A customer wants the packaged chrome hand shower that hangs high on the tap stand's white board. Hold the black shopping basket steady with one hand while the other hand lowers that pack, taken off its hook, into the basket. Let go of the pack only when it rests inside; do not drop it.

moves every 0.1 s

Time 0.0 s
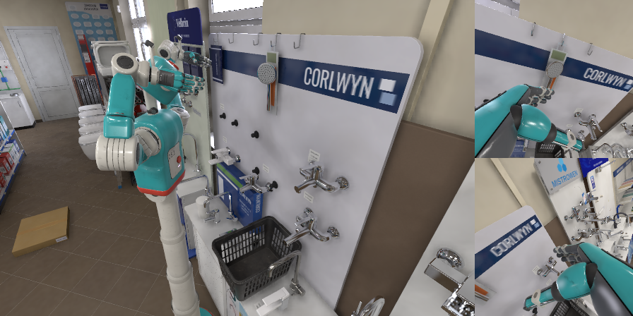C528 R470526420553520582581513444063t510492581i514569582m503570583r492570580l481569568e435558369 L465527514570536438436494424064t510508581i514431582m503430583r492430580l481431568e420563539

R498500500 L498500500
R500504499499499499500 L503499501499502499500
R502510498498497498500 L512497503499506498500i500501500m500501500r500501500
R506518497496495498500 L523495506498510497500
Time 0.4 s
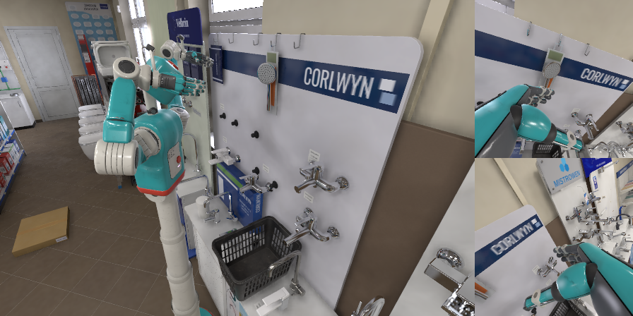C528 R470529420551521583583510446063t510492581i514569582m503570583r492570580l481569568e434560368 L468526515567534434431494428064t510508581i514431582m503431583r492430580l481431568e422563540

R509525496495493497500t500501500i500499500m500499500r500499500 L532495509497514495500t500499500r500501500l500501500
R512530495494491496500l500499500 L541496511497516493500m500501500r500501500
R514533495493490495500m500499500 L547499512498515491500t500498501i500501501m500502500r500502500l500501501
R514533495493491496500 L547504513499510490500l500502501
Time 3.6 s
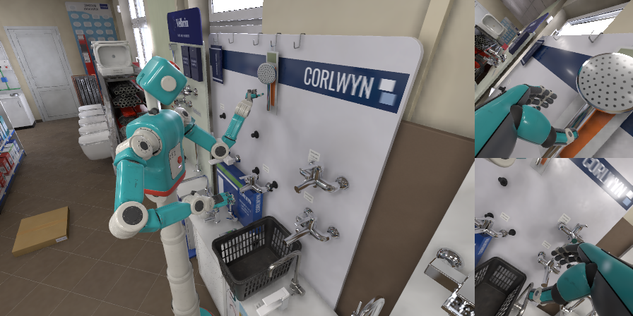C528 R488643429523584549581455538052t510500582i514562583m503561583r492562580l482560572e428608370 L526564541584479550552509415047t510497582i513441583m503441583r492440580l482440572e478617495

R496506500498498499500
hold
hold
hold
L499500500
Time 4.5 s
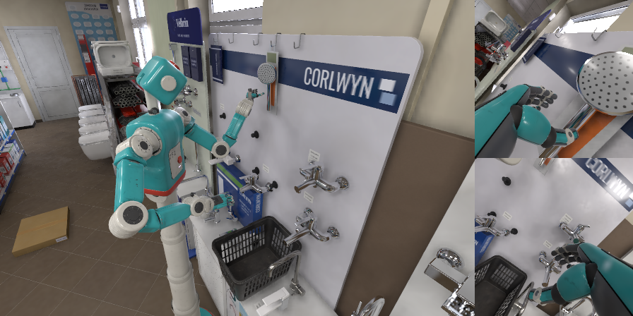C528 R488644429523584548580456540052t510500582i514562583m503561583r492562580l482560572e428608370 L527564541584480550552506415047t510497582i513441583m503441583r492440580l482440572e479616495

hold
hold
L505499506t500497500r500502500l500502501
L513498511500499500500t500490500i500503500m500502500r500504500l500503501
L517497514t500497500m500504500
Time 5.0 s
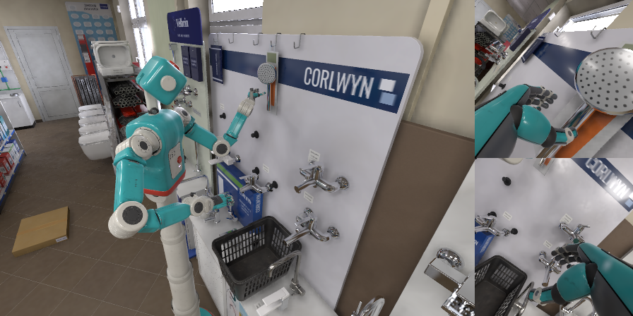C528 R487644429523584548580455540052t510500582i514562583m503561583r492562580l482560572e428608370 L530564543584480550553506415043t510494582i513442583m503441583r492442580l482441572e480614496

L518497514t500492500i500504500m500503500r500503500l500503500
L515497513t500501500m500503500
L512497510t500492500i500503500r500503500l500502499
L509497508t500501500m500503500r500502500
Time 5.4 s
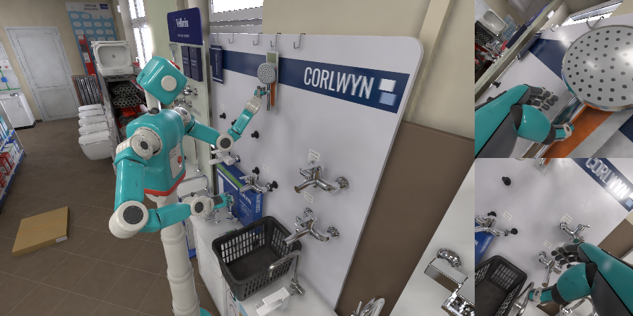C528 R488644429523585548580456540052t510500582i514562583m503561583r492562580l482560572e428608370 L537563549584480551553506415034t510489582i513446583m503445583r492445580l482445572e484609500

L508497506t500491499i500505500l500501500
L504498504t500504500i501501500
L500499501
Li500498500
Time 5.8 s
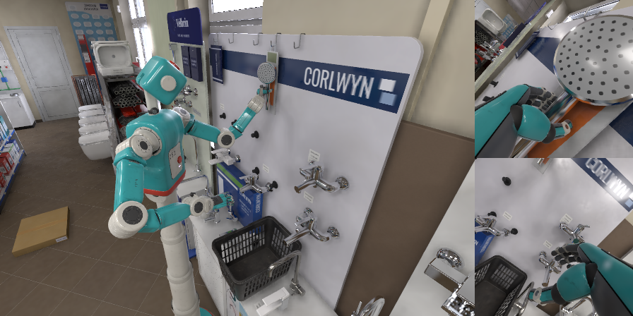C528 R487644429523584548580455540052t510500582i514562583m503561583r492562580l482560572e428608370 L540562550584480551553506415031t510489582i514448583m503447583r492447580l482446572e485606501

Lt500498500i500503500m500504500r500504500l500504500
Lt500491499i500505499m500502500
L499500501t501481496i500510498m500504499
Lt502474490i499514496m500507498
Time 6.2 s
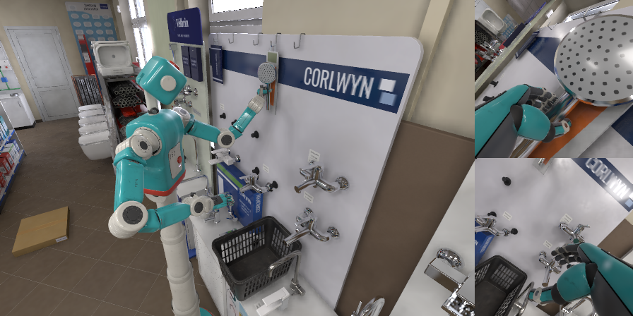C528 R488644429523584548580455540052t510500582i514562583m503561583r492562580l482560572e428608370 L540562550584480551553506415021t510482581i514453582m503450582r492450580l482449572e485606501

Lt499505501i500498501m500502501
Lt499510502
Lt500501501i500501500m500498501r500507500l500506500
Lt501484495i500509498m500502499r500504500l500504500
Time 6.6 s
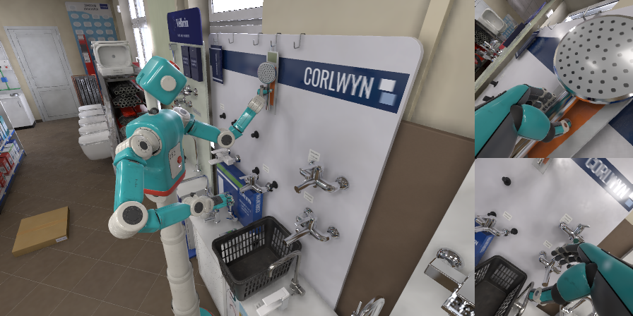C528 R488644429523584548580455540052t510500582i514562583m503561583r492562580l482560572e428608370 L540562550584480551553506415023t510485582i514452583m503453582r492452580l482451572e485606501

Lt502480494m500503499r500505500l500505500
Lt502478490i500512496m500506498r500503500
Lt503477489i499514496
Li499515495m500506498r500504500l501503500
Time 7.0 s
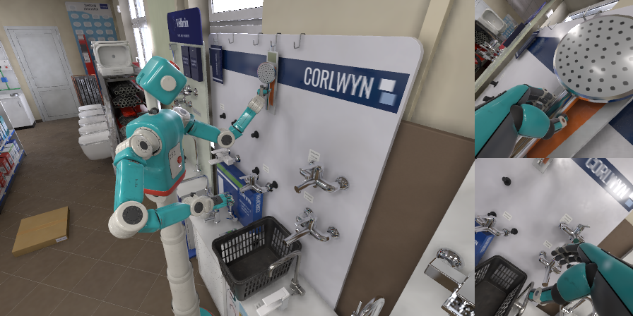C528 R488644429523584548580455540052t510500582i514562583m503561583r492562580l482560572e428608370 L540562550584480551553506415014t510478581i514455582m503455582r492455580l481454572e485606501

Lt503477488r500505500
Lm500505499
Lt503476488
Lr500505499
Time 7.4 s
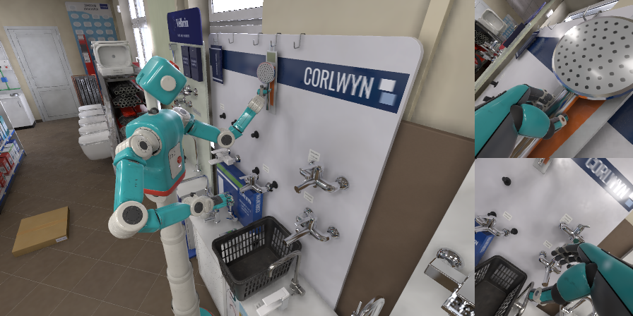C528 R487644429523584548580455540052t510500582i514562583m503561583r492562580l482560572e428608370 L540562550584480551553506415013t511478581i513455582m503456582r492456580l482455572e485606501

hold
L497499499499500500500
L490497491496498503500
L481494482493496507500
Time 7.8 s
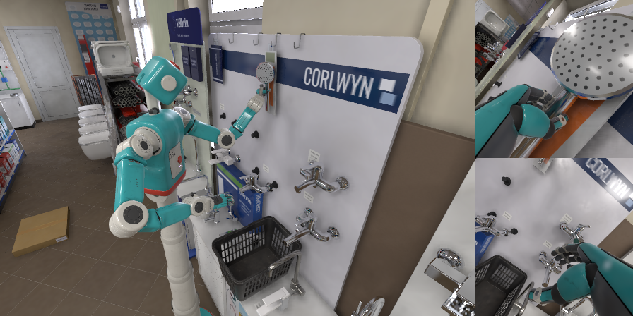C528 R488644429523585548580456540052t510500582i514562583m503561583r492562580l482560572e428608370 L538562548583485553554505416013t511478581i513455582m503456582r492457580l482455572e485606499

L474491479492497511500
L470489481492499514500
L469487483491499515500e505491493
L471487484491500515500t501477488l500502499e507485498
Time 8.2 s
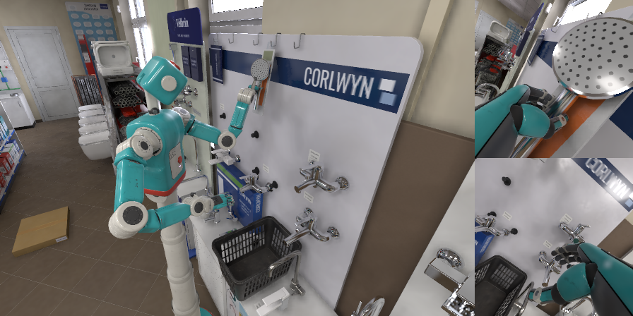C528 R488644429523584548580455540052t510500582i514562583m503561583r492562580l482560572e427608370 L527558540583509555555506417013t511478581i513455582m503456582r491457580l482456572e487604493

L474486486491500515500
L476485487491500515500
L478483488492500513500
L480480490493500511500e507472488
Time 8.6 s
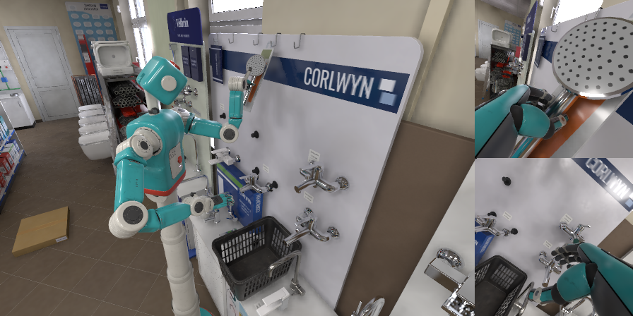C528 R488644429523585548580456540052t510500582i514562583m503561583r492562580l482560572e428608370 L519553535579530553554506416013t511478581i513455582m503456582r491457580l481456572e490595490

L485478493496500507500e505473491
L489477495498500504500e503476496
L490478497
L489480496
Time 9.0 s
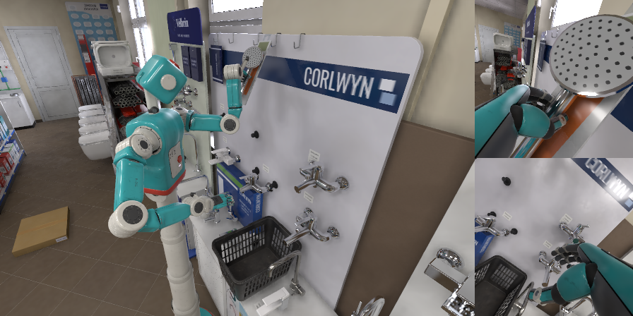C528 R488644429523584548580455540052t510500582i514562583m503561583r492562580l482560572e428608370 L513543532577539551553507415013t511478581i513455582m503456582r491457580l481456572e492584488

L482486492
L476494486
L478508481503503504500t500477488i501515494r501504499
L485520479506506510500
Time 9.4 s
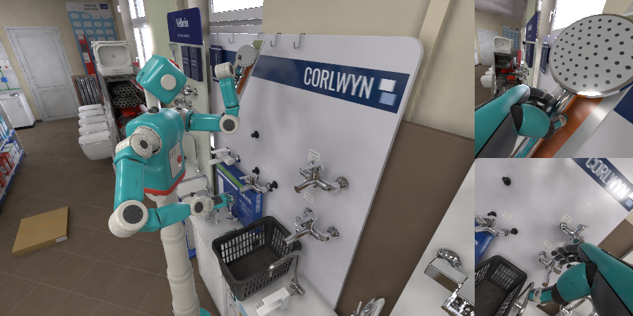C528 R488644429523585548580456540052t510500582i514562583m503561583r492562580l482560572e428608370 L506542527577539551551509415012t511478581i513455582m503456582r492458580l481456572e492582485

L493526481508507514500
L498527485508507515500
L501527488507508516500
L503527490507508516500
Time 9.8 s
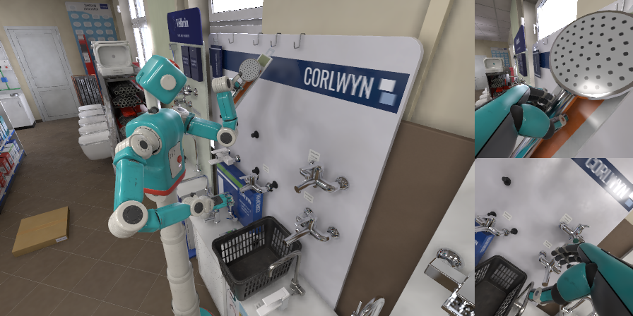C528 R488644429523584548580455540052t510500582i514562583m503561583r492562580l482560572e428608370 L505556519572552547536531412012t510478581i514456582m503456581r492457580l481456572e489594481

L503526491507507516500e492526499
L503525491506507516500e492524500
L503525490506507516500e490523499
L503524489507508516500
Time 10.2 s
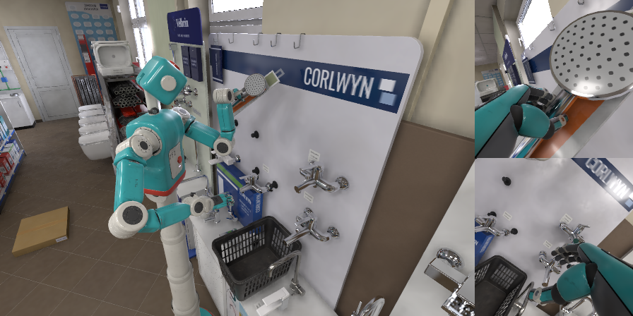C528 R488644429523584548580455540052t510500582i514562583m503561583r492562580l482560572e428608370 L507567514563563546517546413012t510478581i514456582m503456581r492457580l481456572e486605481

L503524489507508516500
L503524490506507516500
L502524489506507516500
L502524489506508516500
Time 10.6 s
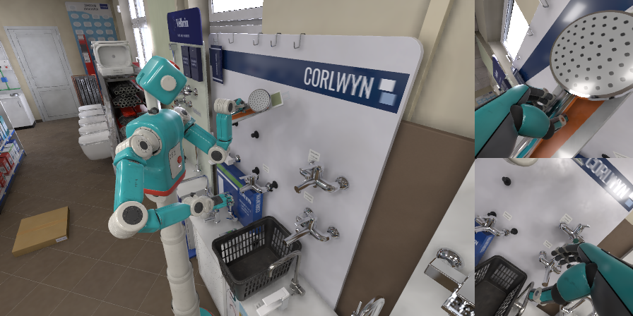C528 R488644429523584548580455540052t510500582i514562583m503561583r492562580l482560572e428608370 L509578509552572546495556417012t510478581i514456582m503456581r492457580l481456572e480613480

L502523489507508516500t500477488i499514495m500503499l502502500
L501523489507508516500
L501523488506508515500
L500522488506508515500e488512502
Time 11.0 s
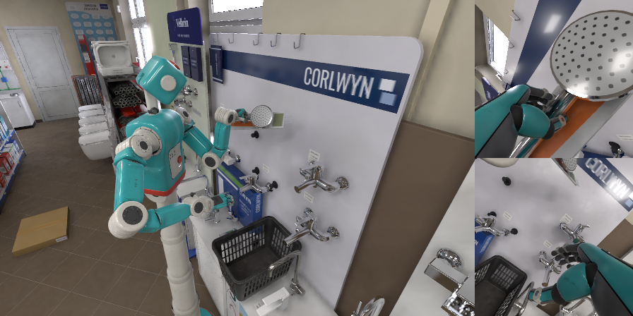C528 R488644429523584548580455540052t510500582i514562583m503561583r492562580l482560572e428608370 L510587504541578548475560424013t510478581i514456582m503456581r492457580l482455572e474620479

L500522488506508516500e490511506
L500522488507508516500m500503500l500501500e490510505
L499521488507508516500e489509502
L499520488506508515500
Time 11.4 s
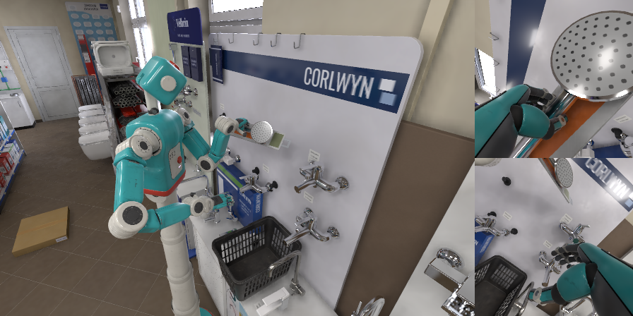C528 R488644429523584548580455540052t510500582i514562583m503561583r492562580l482560572e428608370 L510597498527581552450558436013t510478581i514456582m503456582r492457580l482455572e469625481

L498520488506508515500
L498520488506508516500
L498519488506508516500
L498518488506509515500e495504503
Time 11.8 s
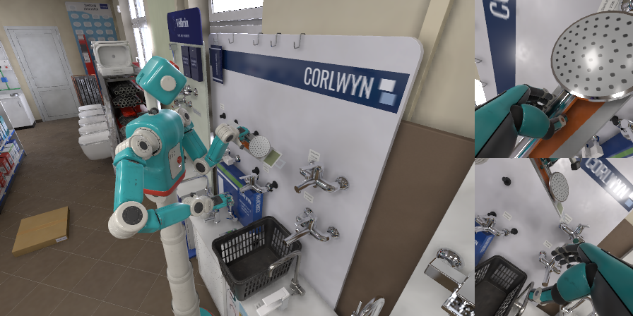C528 R487644429523584548580455540052t510500582i514562583m503561583r492562580l482560572e428608370 L509605493516581557433551446013t510478581i514456582m503456582r492457580l482455572e464628480

L498517489506509514500e496503505
L498515491506508514500
L498511494505507511500
L498508496503505508500
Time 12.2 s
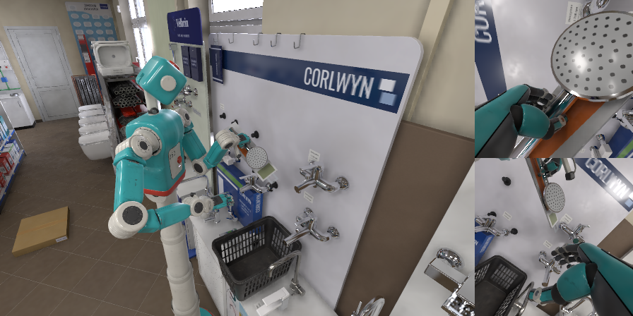C528 R488644429523584548580455540052t510500582i514562583m503561583r492562580l482560572e428608370 L509612489507578563417540460013t510478581i514456582m503456582r492457580l482455572e462629481

hold
L499501500
hold
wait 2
Lr500505498l501502500
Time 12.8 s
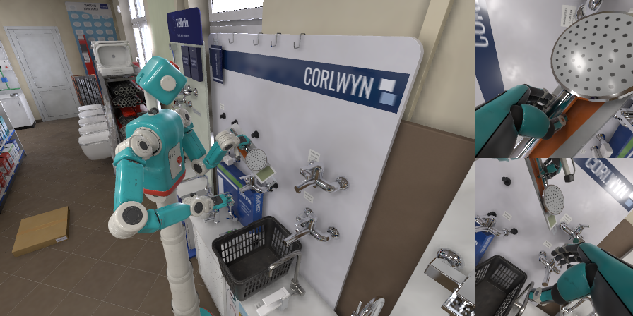C528 R487644429523584548580455540052t510500582i514562583m503561583r492562580l482560572e428608370 L509613488506577563416538461013t510478581i514456582m503456582r492457580l482455572e461629481

L498499502
L497498503
hold
hold
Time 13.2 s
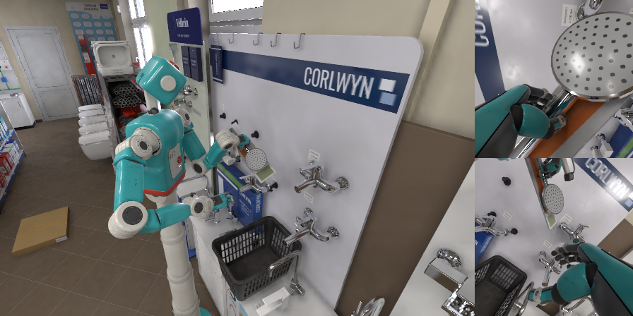C528 R487644429523584548580455540052t510500582i514562583m503561583r492562580l482560572e428608370 L509612488506577563416538461013t510478581i514456582m503456582r492457580l482455572e461629481

hold
L499500502
R498502502e500505501 L499502502e502502500
R498506502e500509501 L498506502e502506500
R498509502e501511500 L498509501t501477489m500502500l500502499e502509499
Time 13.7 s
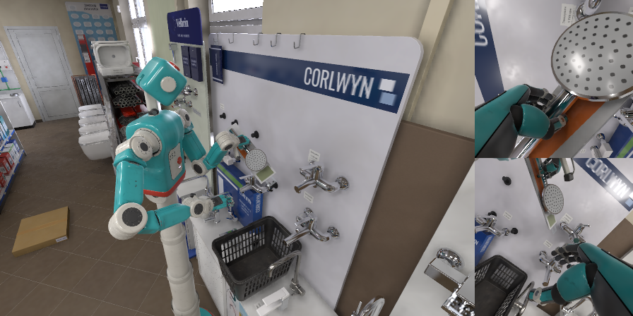C528 R487646429523584548580455540052t510500582i514562583m503561583r492562580l482560572e427610370 L509614489506577563416538461013t510478581i514456582m503456582r492457580l482455572e461631482

R499512501e502513500 L499512501e502512499
R499516501e502516500 L499515501e502515499
R499519502e502519500 L499519502e502519500
R498521502e502522500 L498522502e501521500
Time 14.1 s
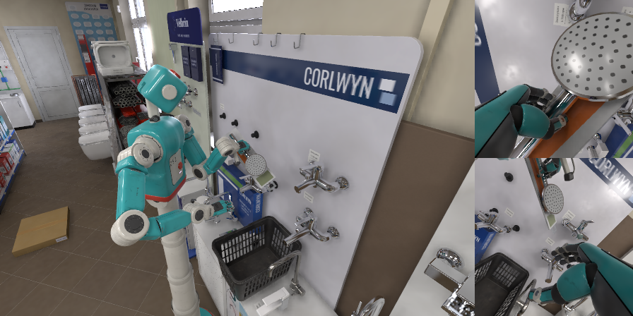C528 R488653429523584548580455540052t510500582i514562583m503561583r492562580l482560572e427617370 L509620489506577563416538461013t510478581i514456582m503456582r492457580l482455572e461637482

R498524502e501524501 L498524502e499522500
R498526502e501524502 L498525501e498522500
R499524502e502522501 L499524501e499521500
R499521502e502521500 L499521501e501520499
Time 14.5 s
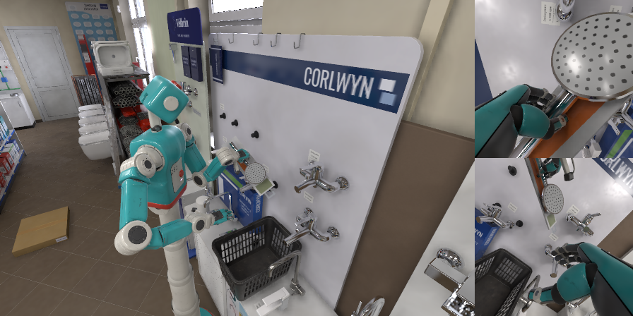C528 R487663429523584548580455540052t510500582i514562583m503561583r492562580l482560572e427627371 L508631489506577563416538461013t510478581i514456582m503456582r492457580l482455572e460647482

R499520501e502520500 L499520501e502520499
R498520501e502520500 L499520501e502520499
R498521501e502521500 L499521502e501520499
R498520502e502521500 L498519502e502520499
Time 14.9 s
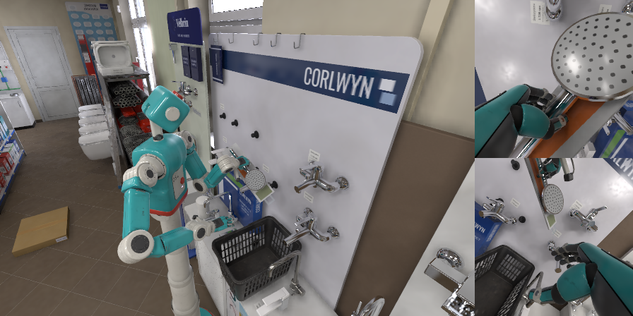C528 R487672429523584548580455540052t510500582i514562583m503561583r492562580l482560572e427635371 L509640489506577563416538461013t510478581i514456582m503456582r492457580l482455572e460656482

R498520502e502521500 L498520501e502520499
R499521502e502522500 L499521501e501521500
R499521502e502522500 L499521501e502521499
R499521502e502522500 L499521502e502521499
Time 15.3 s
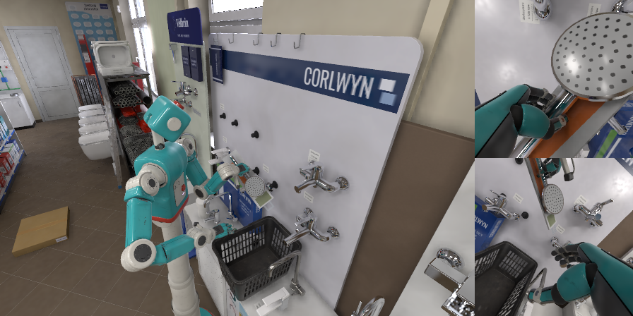C528 R487681429523584548580455540052t510500582i514562583m503561583r492562580l482560572e427645371 L508649489506577563416538461013t510478581i514456582m503456582r492457580l482455572e460665482

R498521501e501521500 L499521502e502521499
R498522501e501522500 L499522501e501521500
R499521501e502521500 L498521501t502476488l499501500e501521499
R499520502e502521500 L498520501e502521499
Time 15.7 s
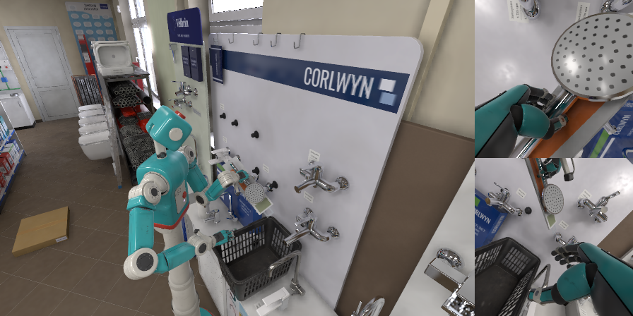C528 R487690429523584548580455540052t510500582i514562583m503561583r492562580l482560572e427654371 L508658489506577563416538461013t510478581i514456582m503456582r492457580l481455572e460674482

R499519502e502521500 L499520501e503520499
R499521502e501522500 L499521501r501505498l500502500e501521499
R499521501e501521500 L499521502e501521499
R498520501e501521500 L499520502e502521499
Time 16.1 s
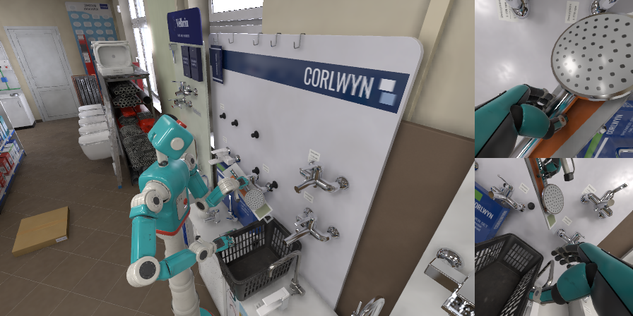C528 R488699429523584548580455540052t510500582i514562583m503561583r492562580l482560572e427663371 L508668489506577563416538461013t510478581i514456582m503456582r492457580l481456572e460684482

R498521501e502521500 L499521501e502521499
R499521502e502521500 L499521501e502521499
R499521502e502522500 L499521501l501502500e502521500
R499521502e501522500 L499521501e502521500
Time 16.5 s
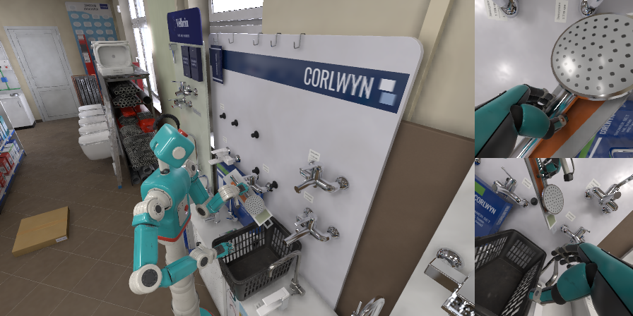C528 R487709429523584548580455540052t510500582i514562583m503561583r492562580l482560572e427673371 L509677489506577563416538461013t510478581i514456582m503456582r492458580l481456572e461693482

R498521501e501521500 L498520501e502521499
R498520501e501521500 L498520501e502521499
R499520501e502521500 L499520501e502521499
R499522501e502522500 L499522501e501521499
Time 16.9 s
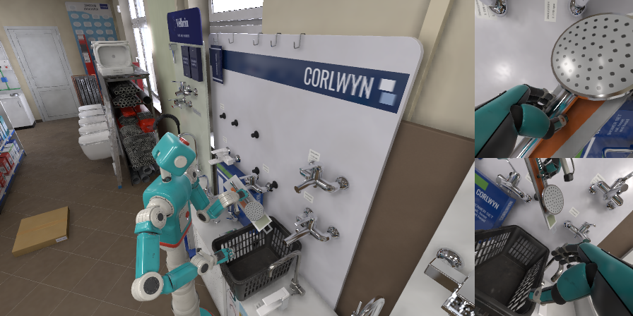C528 R487717429523584548580455540052t510500582i514562583m503561583r492562580l482560572e427682371 L508686489506577563416538461013t510478581i514456582m503456582r492458580l482456572e461702482

R499521502e502522500 L499521501e501521499
R499521502e502522500 L499520501e502521499
R499520501e501521500 L499520502m501501501r500504498e502521499
R499521501e501521500 L499521502e502521499
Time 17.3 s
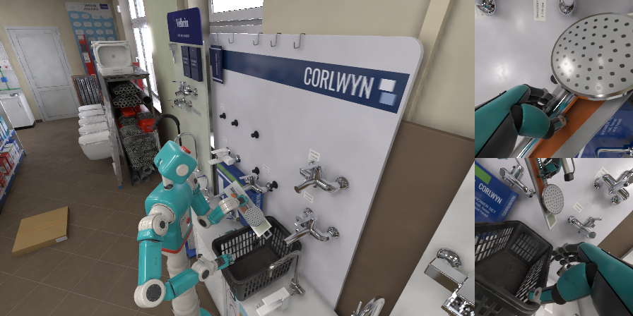C528 R487727429523584548580455540052t510500582i514562583m503561583r492562580l482560572e427691371 L509695489506577563416538461013t510478581i514456582m503456582r492457580l482456572e461711482

R498521501e501521500 L499520501e502521499
R498520501e501521500 L499520501e502521499
R499519501e501521500 L498520501e502521499
R499518502e502521499 L498518501e504520499
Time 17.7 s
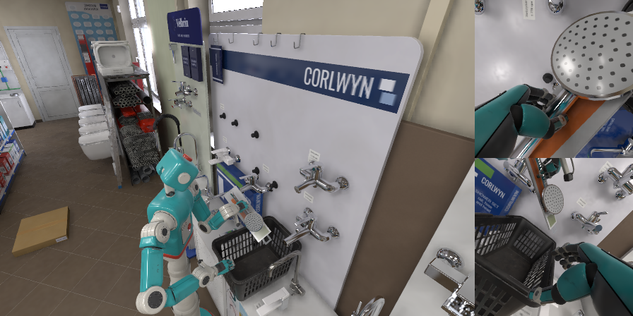C528 R487735429523584548580455540052t510500582i514562583m503561583r492562580l482560572e427700370 L508704489506577563416538461013t511478581i514456582m503456582r492457580l482456572e461720482

R499515502e502520498 L499515501e507519498
R499512501e501515499 L499511501e505515498
R499508501e501510500 L499508501e502509499
R498505501e501505500 L499505501e501504499
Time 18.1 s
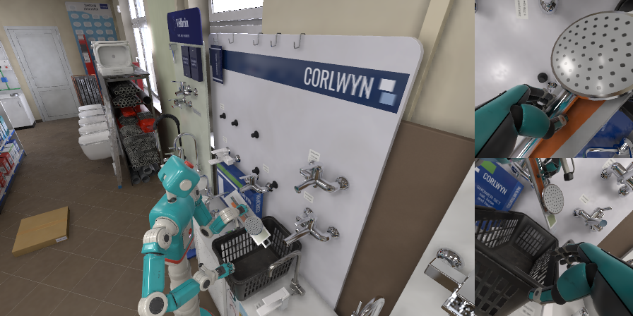C528 R488740429523584548580455540052t510500582i514562583m503561583r492562580l482560572e427707370 L508708489506577563416538461013t511478581i514456582m503456582r492457580l482456572e463727481

hold
L499500501
hold
hold
R502510506t500501500i500498500r500498500l499501500
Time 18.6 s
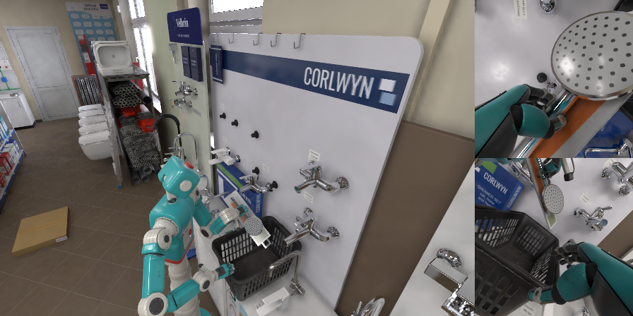C528 R487741429523584548580455540052t510500582i514562583m503561583r492562580l482560572e427707370 L508709489506577563416538461013t511478581i514456582m503456582r492457580l482456572e463727481

R504520511t500507501i500495501m500498500r500496500l500499500
R505525513t500504500i500496500m500496500
R505525513t500504500i500497500m500499500r500496500l500498500
R504522511500499500500t500509500i500495500m500497500
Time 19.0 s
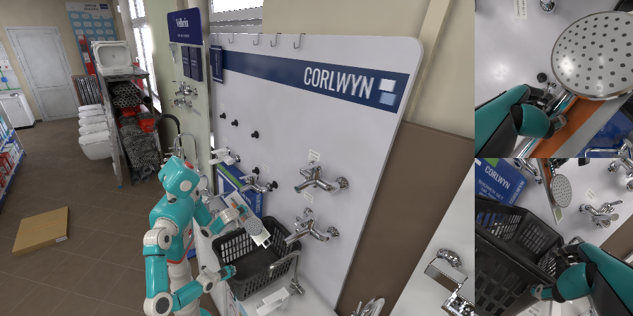C528 R489750433523584549580455540044t510504583i514558583m503559583r492558580l482559572e429714375 L508709489506577563416538461013t511478581i514456582m503456582r492457580l482456572e463727481

R503518510t500502499i500496500m500495500r500496500l500497500
R503515509t500502499
R502513509t500503499i500496500
R501508506t500499500i501500500
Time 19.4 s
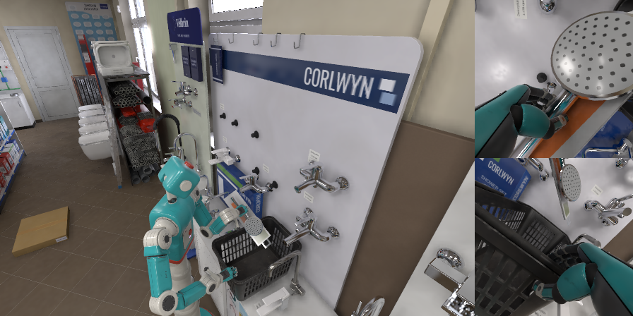C528 R491758437522584549580455540035t510509582i514553583m503554583r492554580l482556572e432718380 L508709489506577563416538461013t511478581i514456582m503456582r492457580l482456572e463727481

Rt500499500i500501500 Li499515494m500500501l501503499
hold
Rt500505500i500495500m500495500r500495500l500494500
Rt500505500i500495500
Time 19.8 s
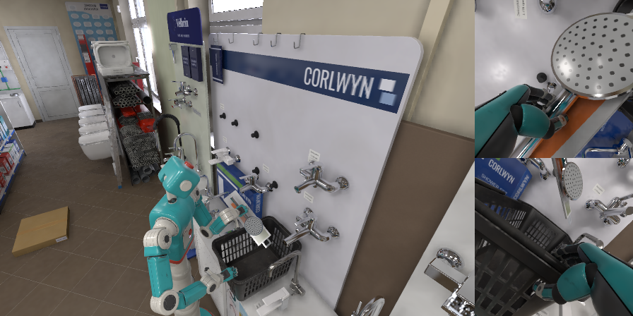C528 R492759437522584549580455540034t510509582i514553583m503553583r492553580l482554572e433718380 L508709489506577563416538461013t511478581i514456582m503456582r492457580l482456572e463727481

Rt500505500i500495500m500495500r500495500l500494500 Ll500501500
Rt500504500i500494500m500495500r500495500l500494500
Rt500504500m500495500r500495500
Ri500494500m500495500r500495500l500495500
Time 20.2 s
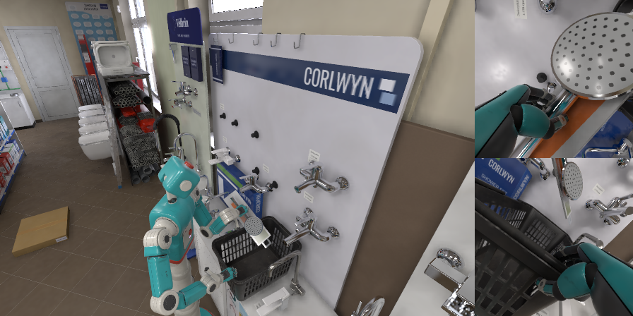C528 R492759437522584549580455540021t510515582i514545583m503546583r492546580l482546572e433718380 L508709489506577563416538461013t511478581i514456582m503456582r492457580l482456572e463727481

Rt500499500i500494500m500495500r500495500l500495500
Ri500494500m500495500r500495500
Ri500494500m500495500r500495500l500495500
Ri500494500m500495500r500495500l500496500
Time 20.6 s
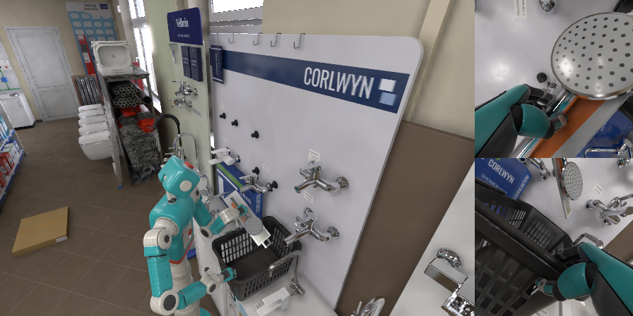C528 R492759437522584549580455540016t510514582i514539583m503541583r492541580l482541572e433718380 L508709489506577563416538461013t511478581i514456582m503456582r492457580l482456572e463727481

Ri500493499m500495500r500495500l500495500
Ri500498499m500495500r500495500l500501500
Rt500503500i499497499m500498500r500493500l500499500
Rt501512498i499494498m500499499
